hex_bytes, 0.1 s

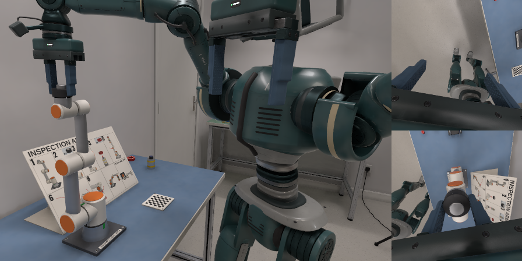R -334 67 620, 0 100 0, -96 0 29, 44. L 66 26 343, 0 100 0, -55 0 84, 110. Base. Camera 1348, 1 25 97, 100 -4 0

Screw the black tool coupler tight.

800800800803801AB7A85800800800800800800000800800800
